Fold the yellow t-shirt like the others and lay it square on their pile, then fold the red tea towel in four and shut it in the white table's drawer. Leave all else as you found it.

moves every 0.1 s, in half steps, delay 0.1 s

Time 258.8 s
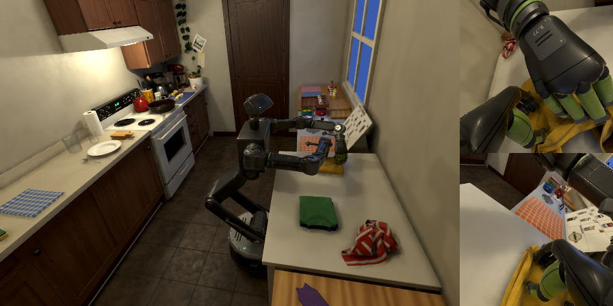C529 R635737621500600500527500596043t515517624i521576625m504575625r488575622l472577609e593686529 L664737612500600500518500598042t515482624i521425625m504425625r487426622l473423609e616692684

R499498504t501493500i501507500m500505500r500505500l500505500 L499500504i500492500m500492500r500495500l500495500
R499498504 L499500504t500501500
R499498504t500493500i500507500m500505500r500505500l500505500 L499498504t500502500i500492500m500493500r500495500l500495500
R499498504 L499498504t500501500
R499498504t500494500i500506500m500505500r500505500l501502500 L499498504t500504500i499493500m500493500r500495500l501498500
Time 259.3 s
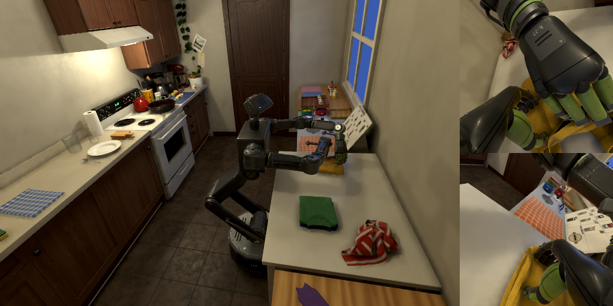C529 R635736622500600500527500596059t515509624i522585625m504581625r488581622l472583609e594686531 L664737614500600500518500598057t515488624i521415625m504416625r487419622l472417609e615692685

R499498504t500496500l500503500 L499498504l501498500
R500498506t500495500m500505500r500505500l501503500 L499498504t500505500i499495499m500494499r500495500l500495500
R500498506i500499500l500502500 L499500504i500497500m500496500
R499498504t500495499i499500500m500505500r500505500l500505499 L499500504t500505500i500496500m500495500r500495500l500495499
R499498504 L499498504l500497499
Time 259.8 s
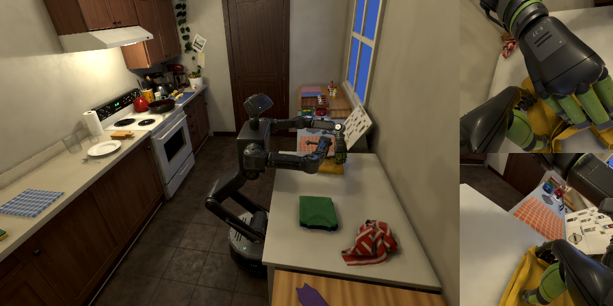C529 R636736624500600500527500596072t515502624i521590625m504587625r488588622l473589609e594686533 L664737615500600500518500598070t515493624i520408625m504408624r487412622l472410609e615692686

R499498504t500495499i500503500m500505500r500505500l500506498 L499498504t500506500i500496500m500495500r500495500l500496498
R499498504t500499500 L499498504m500496500
R499498504t500499501i500505500m500505500r500505500l500505498 L499498504t500506500i501495500m500494500r500495500l500495498
R499498504 L499498504
R499498504t500499501i500504500m500504500r500504500l500503499 L500498506t500505500i501495500m500494500r500495500l499493497
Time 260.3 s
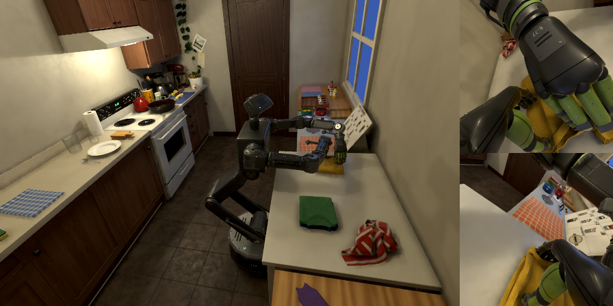C529 R636737626500600500527500596081t515498624i521593625m504593625r488594622l473595607e594686534 L665737617500600500518500598082t515500624i521402625m504403625r487406622l473408608e615692687

R499498504t500498500i500503500m500504500r500504500l500503499 L500498506
R499498504t500497500i500504500m500504500r500504500l499503498 L499498504t500505500i500496499m500495500r500495500l500496498
R499498504t500495500i500504500m500504500r500504500l499504498 L499498504
R499498504 L499498504
R499492502 L497494503i500500501m500499500
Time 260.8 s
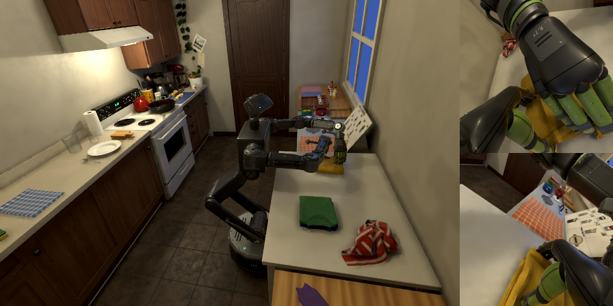C529 R636737627500600500527500596091t515493624i521600625m504599625r488600622l472599605e595686536 L665737619500600500518500598096t514507624i521396624m504396625r487399622l472400605e614692687

R498486499t501500500 L497488500i500503501m500501500
R498480499t500501500 L498480499
R498476499e502480501 L497474497m500503501
R497470500e502476501 L497468497m500503500
R496464499e502480501 L498464499
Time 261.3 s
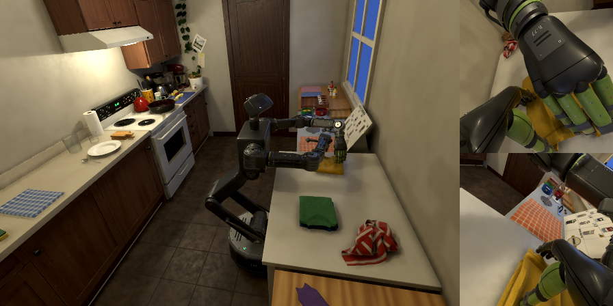C529 R636733628500600500527500596093t515492624i521601625m504601625r488601622l472601604e595684536 L665733619500600500518500598095t514508624i521399625m504396625r487399622l472400604e614691688

R496460499 L498460499
R498458499 L498458499
R498472499 L497472497
R498488499 L496488499
hold
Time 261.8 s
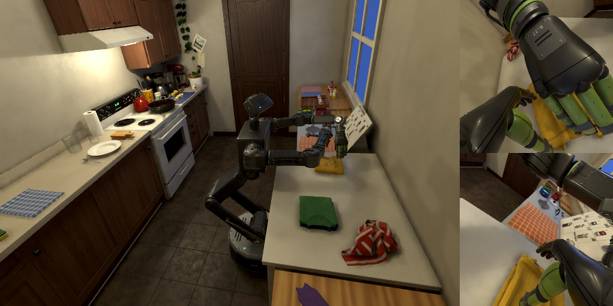C529 R636724628500600500527500596093t515492624i521601625m504601625r488601622l472601604e595679536 L665724619500600500518500598094t514508624i521399625m504399625r487399622l472400604e615687688

hold
L498498499
hold
R493494489501500498500t500503501i500498501m500499501r500498500l501498501 L496496489503500500500t501497501i500502501m500502501r500502500l500501501
R489490472507500498500t500508501i500495501m500498500 L491490471507500498500t501492502i500505501m500503501e513484479
R487488457511500496500t500502500i500498500m500499500r500495500l501496502 L488488456511500496500t500495500i500505500m500505500r500505500l500503502
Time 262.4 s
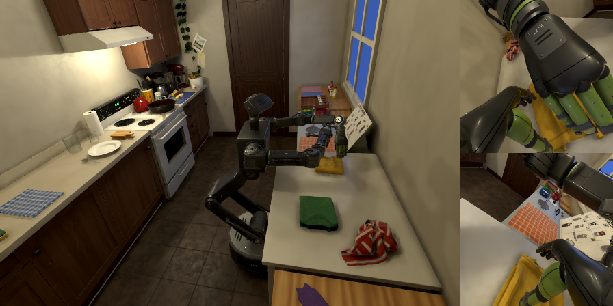C529 R636724626500600501527499596092t515493625i521600625m504600625r488601622l472600604e595679535 L665724618500600501518499598092t515507625i521399626m504399625r487400622l472400605e615687687

R485490453514500496500t500506501i500497501m500498500 L486486451514500496500t500498500l500502501
R485490456514500496500t500502499i500497499m500495500r500496500l500498501 L486490454515500497500t500501499i500502500m500504500r500505500l500503501
R487492457514500496500r500497500l500497501 L488492456513500498500t500499499i500503500m500503500l500502501
R487494457513500498500i500498499m500495500r500496500l500496502 L489492457513500498500i500505500m500505500r500505500l500503501
R485496459513500498500i500499500m501500500r500496500 L488494458514500496500t500497500i500503500
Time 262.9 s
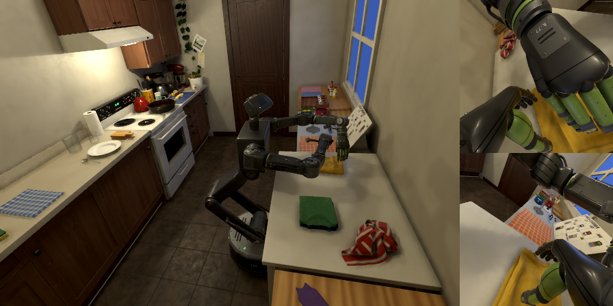C529 R633721615504599514527485595079t515500624i521594625m504595625r488595622l473595607e590683519 L662722606502599513518486597080t515501625i521406626m504406625r487406622l473406607e619682678

R485496459514500496500t500506501i500497501m500498500r500494500l500496502e473518451 L488494458514500496500t500496500i500504500m500505500r500505500l500504501
R487496460512500495500t500505500i500496500m500496500r500497500l500499501 L488496458513500498500t500495500i500503500m500504500
R487498460512500495500t500505500i500496500m500495500r500495500l500496501 L488498458513500498500i500504500m500505500r500505500l500504501
R487500463514500496500t500503500i500497500m500495500l500496501 L490498460514500496500t500496500i500504500l500503501
R487500463514500496500t500504500i500496500m500495500r500495500l500495500 L490498460515500497500t500496500i500504500m500505500r500505500l500505501
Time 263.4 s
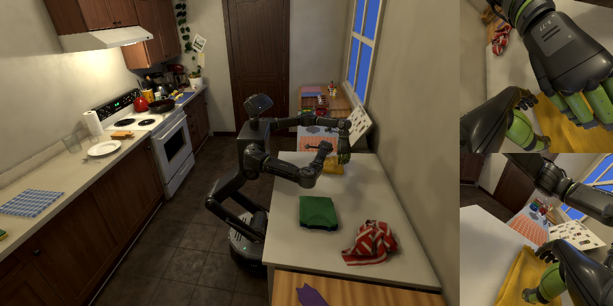C529 R630721604508596526526473593069t515505624i521590625m504590625r488588622l473589609e583688506 L660721595505596526518474595068t515496625i521412626m504413625r487412622l473411609e622679666

R487500463514500496500t500504500i500496500m500495500r500496500l499499499 L490500462515500497500t500496500i500504500
R487504466514500496500t500504500i500496500m500495500r500495500l499501499 L490500462514500496500t500496500i500504500m500505500r500505500l500505500e501484446
R487506466514500496500t500504500i500496500m500495500l499503498 L490504465514500496500t500496500i500504500e499484449
R489508467515500497500t500504500i500496500m500495500r500495500l499498498 L490506465515500497500t500496500i500504500m500505500r500505500l500504500
R489510467514500496500t500504500i500496500m500495500 L490508465515502497500t500496500i500505500
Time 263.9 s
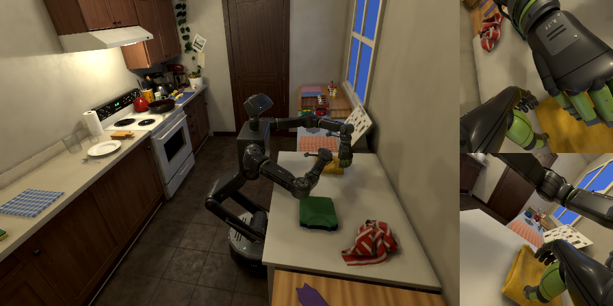C529 R628722595512591539525459588057t515511625i521584626m504583625r488582622l473582611e573696496 L658722585507592540517460590057t515490625i521418626m504419625r487419622l473417609e622675652

R488514468514500496500t500504500i500495500m500495500r500495500l499508498 L489512467514502496500t500496500i500505500m500505500r500505500l500504500
R488514468514500496500t500504500i500495500m500495500 L490512468514500496500t500496500i500505500r500503500
R488516471515498495500t500504500i500495500m500495500r500495500l500508499 L492512469517500496500t500496500i500505500m500505500r500505500l500504500
R489518472515498495500t500504500i500495500m500496500 L492514469517500496500t500495500l500503500
R491516477513500498500t500504500i500495500 L491512477513500498500t500495500
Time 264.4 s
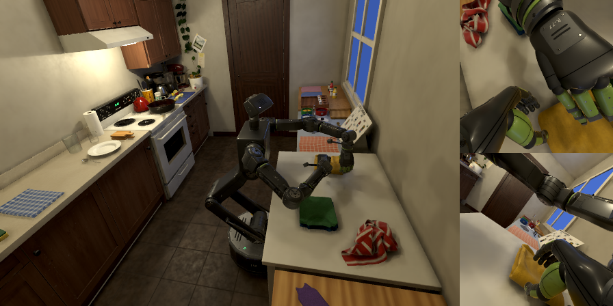C529 R625726587515584552522446581044t515516624i521577626m504575625r488575622l472590609e562706490 L656725577510584553516446583044t515484625i521425626m504425625r487425622l473422609e620674636

Ri500498500l500499500 L493506489t500499500i500502500
Rt500509498i500496499m500497499l500498501 Lt500494499i500504499m500502500
Rt500501500i500498500m500499500l500489500 Lt500498500i500500499m499500500
Ri501500500m500501500l500488501 Li500499500
Rt500497501m500501501 L499498502m500499500
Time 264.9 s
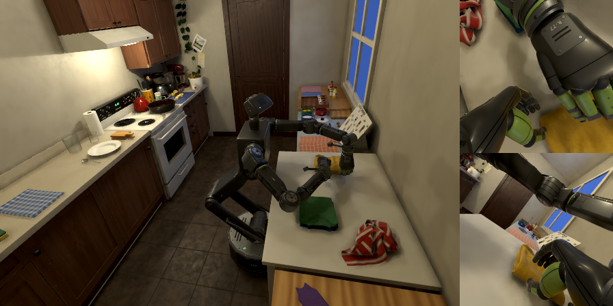C529 R625727585515582555522443579034t515523624i521572625m504572625r488574622l472583610e557710489 L655727574510582556515443581035t515479624i521429625m504428625r487427622l473424609e618675629

Ri500501500m500501500l500496500
R499498504l500497499
R499498507
hold
hold
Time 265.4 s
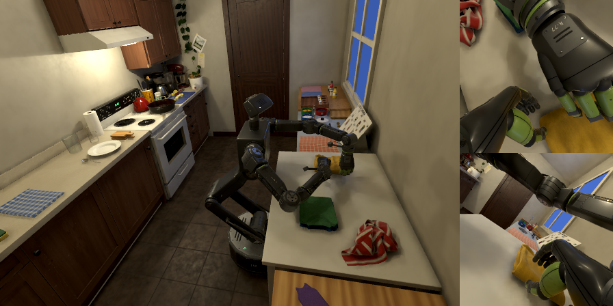C529 R625727585515582555522443579037t515520625i521573625m504573625r488574622l472575609e558710489 L655727574510582556515443581037t515479625i521427625m504427625r487427622l473424609e618675629

hold
Re504486495
Re508466488
R500496503501500498500e510454485
Re510454488
Re511456491
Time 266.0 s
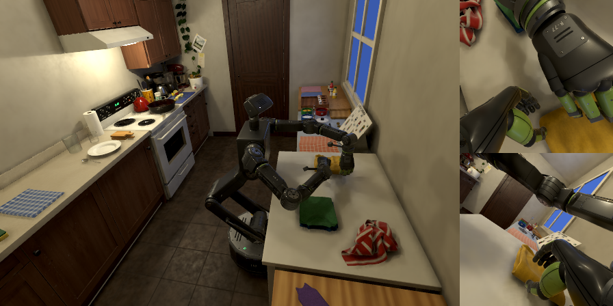C529 R624727585515582556522442579037t515520625i521573625m504573625r488574622l472575609e559703487 L655727574510582556515443581037t515479625i521427625m504427625r487427622l473424609e618675629

R499496502e511456493
Re510458495
Re508464497
hold
R499498502
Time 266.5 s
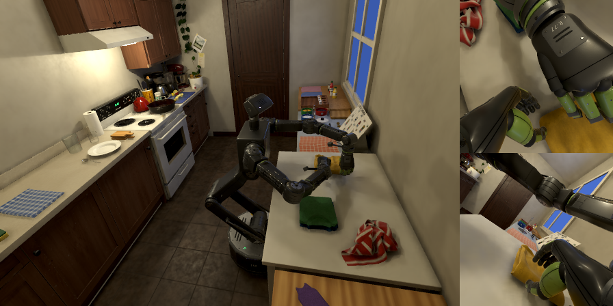C529 R624727585515582555522442579037t515520625i521573625m504573625r488574622l472575609e562692485 L655727574510582556515443581037t515479625i521427625m504427625r487427622l473424609e618675629

hold
hold
R498510512500504500500 L499510510500502500500
R499520520500506500500e503522508 L499520517500504500500
R497522521500504500500 L499522520500504500500
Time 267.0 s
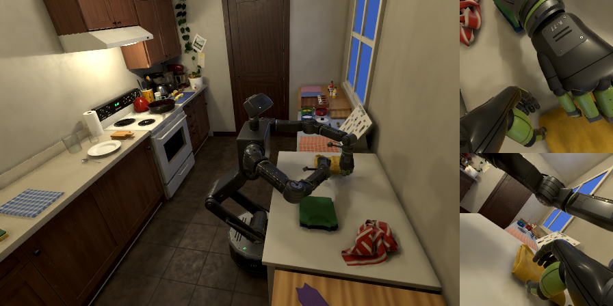C529 R624729586516582555523442578037t515520625i521573625m504573625r488574622l472575609e562692485 L655729575511582556516443580037t515479625i521427625m504427625r487427622l473424609e618675630

R497518519500504500500 L500518516498504499500
R498516514 L498516512500504500500
R498514512 L499512510500502500500
R499510510 L501508508500502500500
R501508508 L499508507
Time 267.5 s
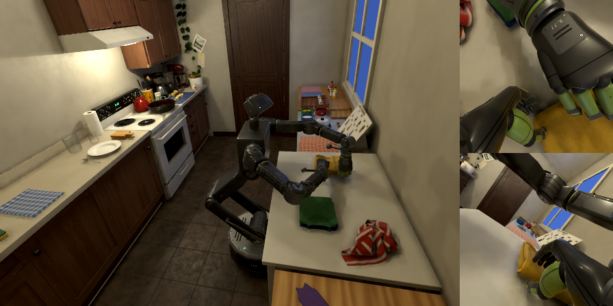C529 R624734590517582555525442578037t515520625i521573625m504573625r488574622l472575609e563696487 L656733578513582556519443580037t515479625i521427625m504427625r487427622l473424609e620678634

R499506507 L498506506
R499504504 L499504504
hold
hold
hold
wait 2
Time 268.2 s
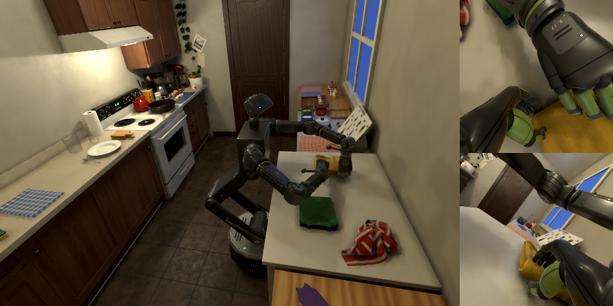C529 R625735591517582555525442578037t515520625i521573625m504573625r488574622l472575609e564698488 L656735579513582556519443580037t515479625i521427625m504427625r487427622l473424609e620679635

L499498504
hold
L499498504
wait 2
R499500504m500499500 L499498504i500501500m500501500l500501500
R499500507t500501500m499500500r500496500l500497500 L499500507t500499500m499500500r500502500l500503500
R499502507t500506499i500497500m500499500r500494500l500494500 L499502507t500494499i500503500m500501500
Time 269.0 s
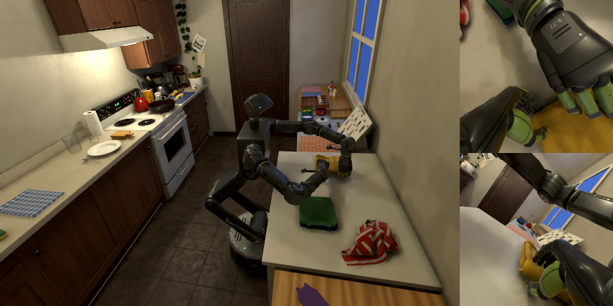C529 R625735591517582555525442578037t515520625i521573625m504573625r488574622l472575609e564698488 L656735579513582556519443580037t515479625i521427625m504427625r487427622l473424609e620679635

Rt501511498i500494499m500498499 Lt500496500i500504500m500504500r500504500l500504500
R500502503t501517496i500491498m500496499r500497500 L499500504t500494499m500502500
Ri500492498m500495499r500498500l500498500 L499500504500502500500t501488497i500507498m500504499r500506500l500505500
R497502503t501513496i500492498m500494499r500497500l500498500 Lt501481494i500510497m500505498r500505500l500505500
Rt501509497i500494499r500497500l500497500 L499500504t501483495l500505500
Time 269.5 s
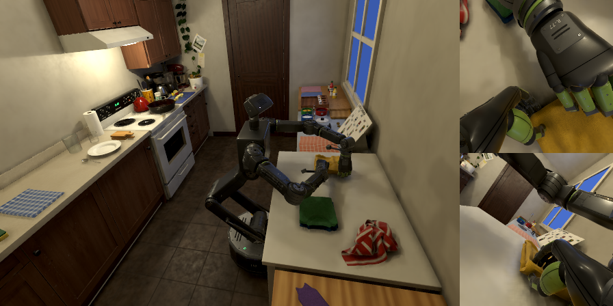C529 R625736592517582555525442578016t516536621i521565624m504569624r488567622l472569609e564698489 L656736580513582556519443580026t516472623i521432625m504430625r487431622l472429609e620680636

R497500503i500495499m500496499r500497500l500497500 Li500506499m500504499r500503500
R499502504t500506499i500495499m500497500r500497500l501497500 L499500504i500504499m500503500l500503500
Rm500497500r500497500l501497500 Li499505499m500503500r500503500
R499502504t500506499i500494499m500497500r500497500 L499500504t501494499i499506499m500503500l500502500
Rt500507498i500493499m500497500r500497500l500497500 L499500504m500503500r500503500l500502500
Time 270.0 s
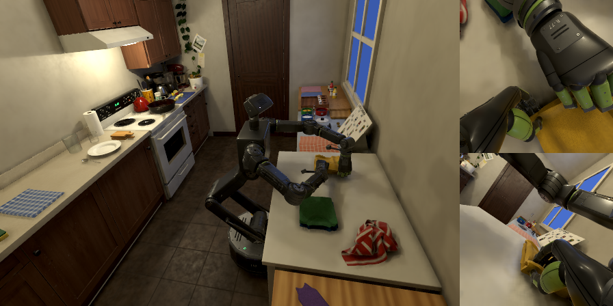C529 R625737592517582555525442578007t516541620i521562624m504564624r488563622l473565609e564699489 L657736581513582556520443579007t516459620i521438624m504436624r487437622l472435609e620680636

R497502503m500496500 L499500504t501493499i500507499m500503500l500502500
R499502502t501508497i499492498m500496499r500497500l500497500 L499500504t500493498i500507498m500503500r500503500l500503500
R499502502t501509497i499491498m500496499 L499502504t500492497i500508498m500504499r500503500l500503500
R499502504m500496499r500497499l500498500 L499502504t500491497l500503500
R499502504 Li500508498r500502500
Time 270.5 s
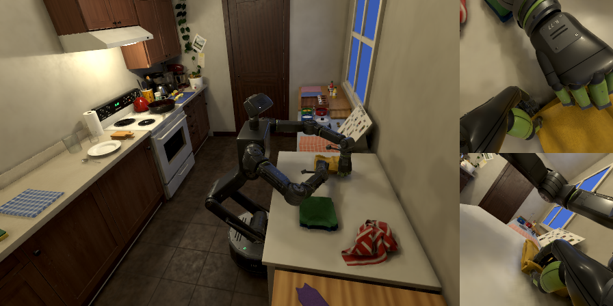C529 R625738592517581555525442578005t516541621i521561625m504562624r488560622l473561609e564700489 L657737581513582556520443579004t517458621i521440624m504439624r487441622l472439609e620680637

R497504503t501510497i500490497m501495499r500497499l500498500 L499500504
L500502506t500490496i500509497m500504499r500502500l500501500
R499502502t501511496r500497500 Ll500501500
Ri500489497m500495498r500497500l500499500 L499500504
Li499509497l500501500
hold
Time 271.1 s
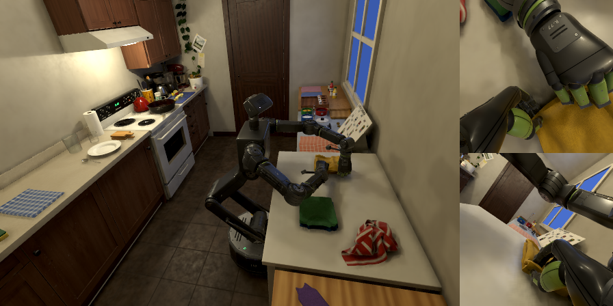C529 R625738592518581555525442577004t517542622i521561626m504561625r487558622l472558609e564700489 L657737581513582556520443579002t517458621i521440625m504440624r487443622l472441609e620681637

Rr500497499l500499500
Rt500512496i499488496
R497500503 L499498504m500504499r500501500
R499492504497500500500m500495498 L500490506497500500500
R499482507496500502500m500494498l500499500 L499480507i500510497
R499474507495500503500r500497499 L499474507494500500500t500489496l500501500e504482514
R498470506493500502500t501513495 L499472504494500500500m501504499
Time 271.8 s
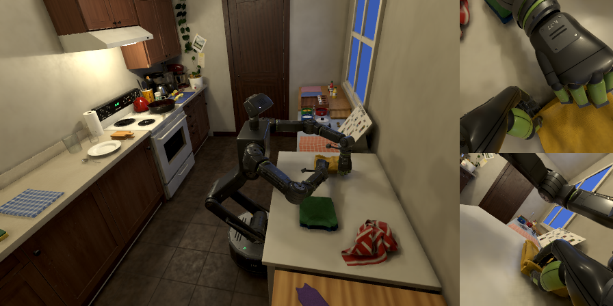C529 R625736593517583554525444579004t516541622i521561626m504560625r487557622l472557609e565698489 L657735582513583555520444580002t517458621i521441625m503441624r487444622l472442609e621680639

R498468506494500500500i499488496 L498472506494498500500r500501500
R499466504494500500500 L496470505493500502500i499510497
R497468503493500502500r501498500e512454502 L497470503493500502500i499511496m500505498l501501500
R497466503493500502500i500487496e512452505 L497468503493500502500t500488495r500501500
R496464505495500503500l500499500e507448501 L497466503493500502500
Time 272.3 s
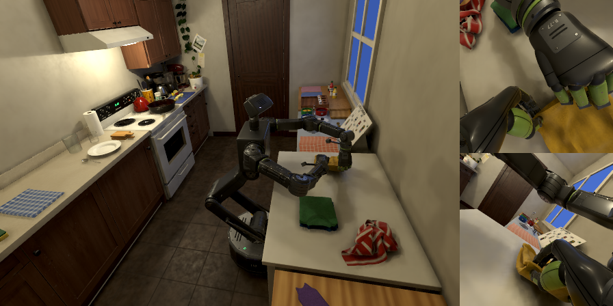C529 R625729593515586548526449582004t516541622i520561626m504559625r487556622l472557609e569686489 L656728583512586549520449584002t517458622i520441625m504441625r487445622l472443609e622676643

R495462503493500502500m501495498e506452502 L497464503493500502500
R494462500492500503500r500498499e503454503 L494466500493500502500
R494458500492498503500e503448505 L496460499490498502500
R494458500490498502500e502448507 L494460500490498502500
R493456499490498502500m500495498e499450507 L494458500490500502500
